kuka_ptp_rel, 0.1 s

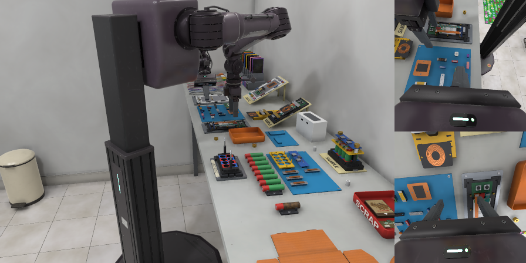R joints 91 6 -113 88 -67 2 26, 436 19 903, -1 0 -100, -55 -83 1, 83. L joints 101 46 -135 90 -43 50 -166, 424 189 934, -38 -57 -73, -83 56 0, 0. Torso joints 802. Base. Camera -562 -950 1391, 58 72 -39, 77 -64 -3

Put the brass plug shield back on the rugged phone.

R: PTP_REL {A1 0.39, A2 -0.75, A3 -0.76, A4 -4.91, A5 0.20, A6 2.49, A7 -3.72}
L: PTP_REL {A1 0.39, A2 0.17, A3 0.01, A4 0.28, A5 -0.24, A6 0.06, A7 0.05}
SET_torso({t1 -2.5})
